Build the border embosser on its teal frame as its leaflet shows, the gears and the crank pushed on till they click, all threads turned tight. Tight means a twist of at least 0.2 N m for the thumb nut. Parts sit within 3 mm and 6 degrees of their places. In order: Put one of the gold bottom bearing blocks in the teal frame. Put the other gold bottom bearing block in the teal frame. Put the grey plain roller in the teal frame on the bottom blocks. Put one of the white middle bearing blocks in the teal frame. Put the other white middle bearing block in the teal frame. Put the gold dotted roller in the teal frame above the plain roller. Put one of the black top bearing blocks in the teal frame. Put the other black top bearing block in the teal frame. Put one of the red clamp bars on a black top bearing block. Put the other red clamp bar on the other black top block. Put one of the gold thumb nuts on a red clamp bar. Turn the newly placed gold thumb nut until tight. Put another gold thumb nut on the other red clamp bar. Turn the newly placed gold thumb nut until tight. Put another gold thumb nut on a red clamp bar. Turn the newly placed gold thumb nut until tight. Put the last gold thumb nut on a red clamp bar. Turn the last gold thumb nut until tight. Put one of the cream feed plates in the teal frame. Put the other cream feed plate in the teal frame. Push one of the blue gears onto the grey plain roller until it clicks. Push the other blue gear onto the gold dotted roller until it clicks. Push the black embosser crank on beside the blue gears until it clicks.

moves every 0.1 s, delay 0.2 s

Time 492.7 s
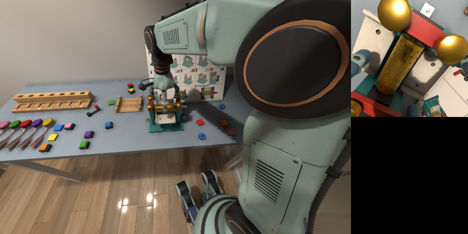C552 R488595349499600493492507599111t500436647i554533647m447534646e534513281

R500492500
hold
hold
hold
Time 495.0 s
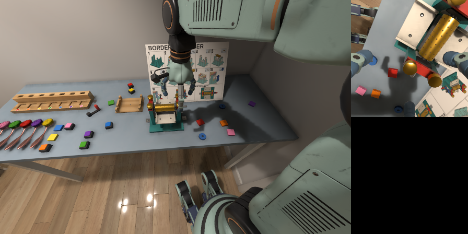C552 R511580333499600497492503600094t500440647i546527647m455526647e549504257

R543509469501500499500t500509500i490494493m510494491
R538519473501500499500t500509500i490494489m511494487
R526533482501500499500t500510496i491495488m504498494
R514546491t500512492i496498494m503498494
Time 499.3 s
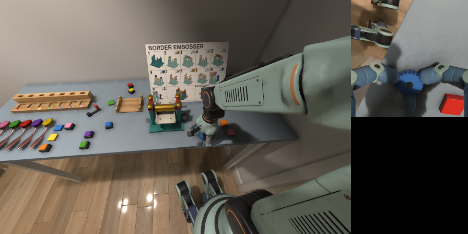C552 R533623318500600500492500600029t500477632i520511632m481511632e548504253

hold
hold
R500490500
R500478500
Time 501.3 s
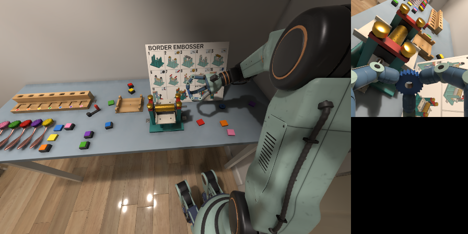C552 R516592352403521491488486598029t500477632i519511632m480511632e555520297

R502520489500499508500
R500516496
R499510500
R500504500
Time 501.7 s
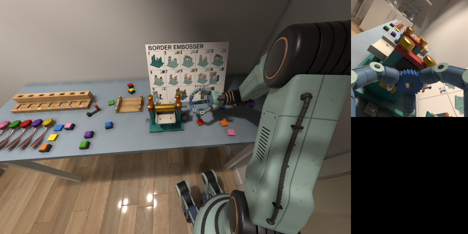C552 R517599346400505492491484598029t500477632i520511632m481511632e558525304

hold
hold
R500509500
R499518501
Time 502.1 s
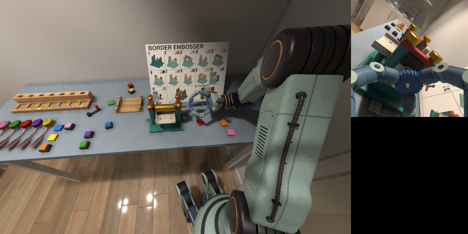C552 R517600346401506491491484598029t500477632i520511632m481511632e558526305

R499522501499501501500
R499522500
R496518500
R492512500
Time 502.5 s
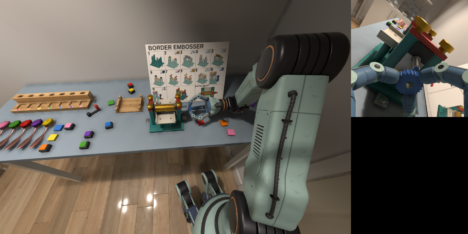C552 R516609346400505492491484598029t500477632i520511632m481511632e560531310

R491506499
R492502499
R494500499
R495500500
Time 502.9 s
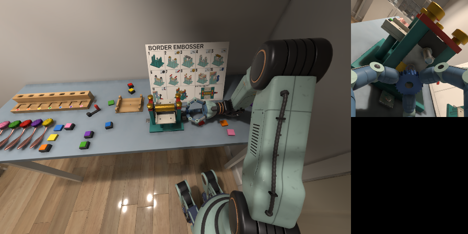C552 R513612346400505492491484598029t500477632i520511632m481511632e558533312

R497500500
hold
hold
R498500500
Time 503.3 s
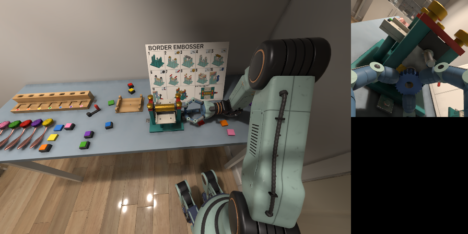C552 R512612345400505492491484598029t500477632i520511632m481511632e558532312

R497500499500500501500
hold
hold
hold
R499499500
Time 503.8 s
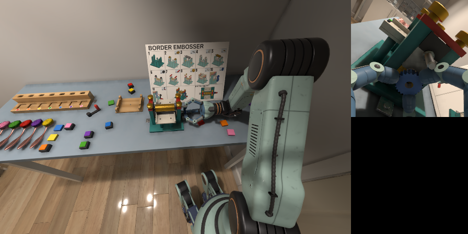C552 R511612345400504492492484598029t500477632i520511632m481511632e557533312

R498499500
R497500500
R497500500
R497500500
R496500500
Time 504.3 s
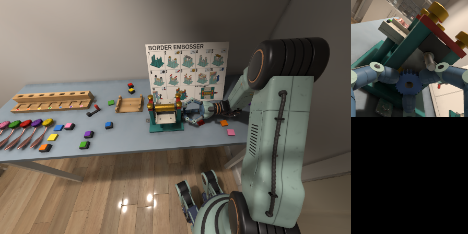C552 R510612345400504492491484598029t500477632i520511632m481511632e557532312

hold
hold
hold
R497500500500500499500
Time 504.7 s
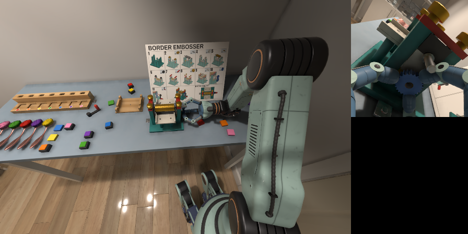C552 R509612345400504492492484598029t500477632i520511632m481511632e556532312

R495500500500500498500
R494501499500500498500
R494501499500500498500
R497501500500500498500
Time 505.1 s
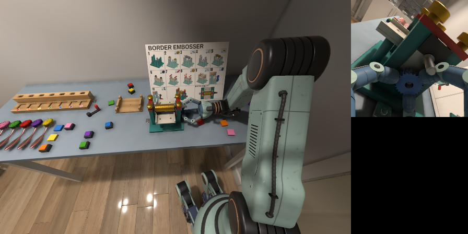C552 R508612345400506492491485598029t500477632i520511632m481511632e556531311

R497501500500500498500
hold
hold
hold
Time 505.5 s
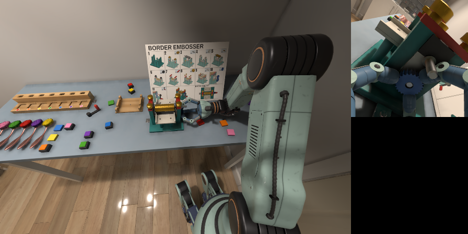C552 R507612345401508492491485598029t500477632i520511631m481511632e555530310

R499501500
R501501500
R503501500
R504501500
R505501500
R505501501
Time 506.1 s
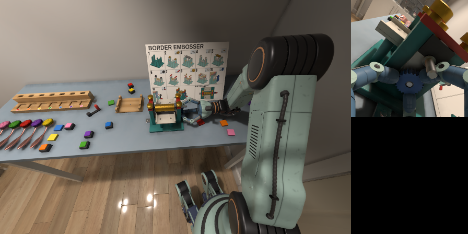C552 R508612345401508492491485598030t500477632i521511632m481511632e556530310

hold
hold
Ri494497497m502497498
hold
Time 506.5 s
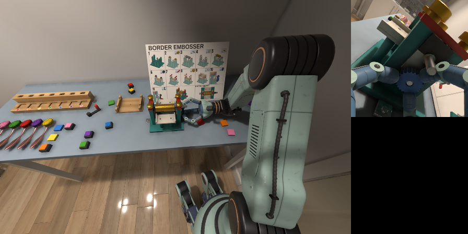C552 R509612345401508492491485598029t500476633i521511632m482510632e556531310

hold
R499500500
R497500500t500503498i495498498m502498499
Rt500501500i499499500m501500500
Rt500499500i501501500m499501500
R499501500t500497500i503502500m497502500
Rt500495500i505503500m496503500
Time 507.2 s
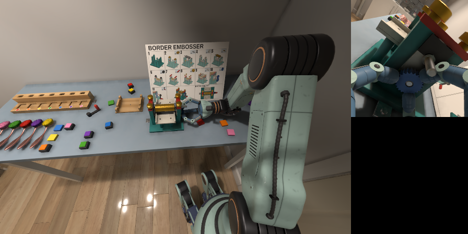C552 R508612345401508492491485598030t500476633i521511633m481510632e555530310

Rt500494500i505504500m494504500
Rt500496500
Ri501502500m497502501
R501500500
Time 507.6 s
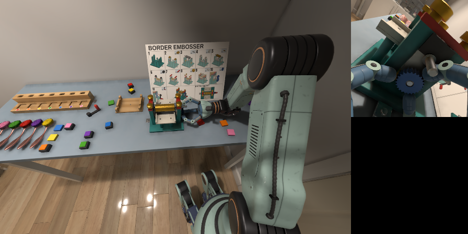C552 R508612345401508492491485598043t500470633i527515632m476514632e555531310

R504499500i499500500
R507499500
R510499501
R513499502
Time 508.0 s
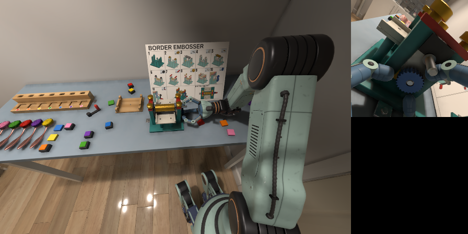C552 R509612345401508492491485598044t500469633i526515632m474515633e556531310

R516498501
R518497501t500499500i502501500m498501500
R515491502500500496500
R513486504499500491500
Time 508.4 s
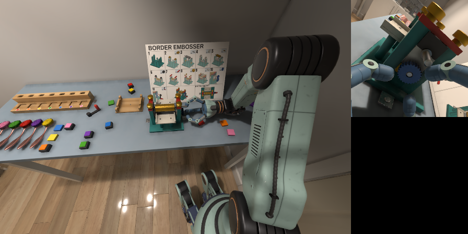C552 R515611346401508492491485598044t500469633i526515632m474515633e559531310

R519486507499500483500t500499500
R527490511500501476500
R535494514500501468500
R541496516500502463500
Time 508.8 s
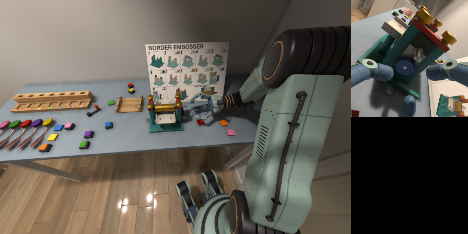C552 R525606349405531493488488599048t500468633i528516633m472516633e559522300

R542497517500503461500
R542498517500503460500
R542498517500503460500
R542499518501504460500
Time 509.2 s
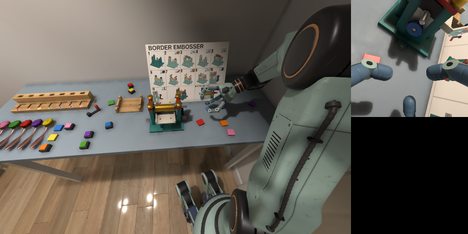C552 R544606356436577495487496599048t500468633i528516632m472516633e555515289

R540502517502504462500
R536506515502503465500
R526512512502502474500
R516518508502502483500
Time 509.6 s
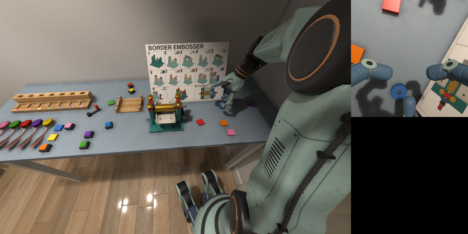C552 R563608363484599498491500600048t500468633i528516633m472516633e551513286

R507520503501501491500
R502517501
R500510499
hold
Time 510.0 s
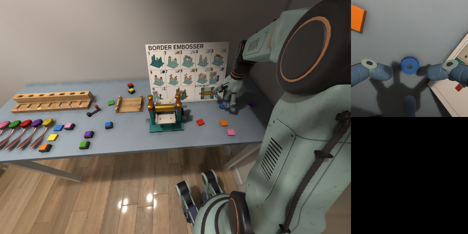C552 R568614365500600500493500600048t500468633i528516633m472516633e550514288

hold
hold
R501509502
R502517503
